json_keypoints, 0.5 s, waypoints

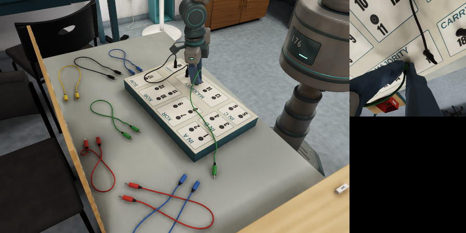R 554 -61 825, -13 5 -99, -60 -80 4, 11. Base. Camera 942 641 1402, -28 -66 -70, -93 37 3
{"arm": {"points": [569.7, -66.6, 943.8, 563.5, -48.4, 824.4, 544.9, -72.8, 825.5]}, "base": [0.0, 0.0, 0.000]}

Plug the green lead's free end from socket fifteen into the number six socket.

{"arm": {"points": [571.1, -69.5, 965.9, 569.0, -45.3, 846.2, 541.5, -81.7, 848.1]}}
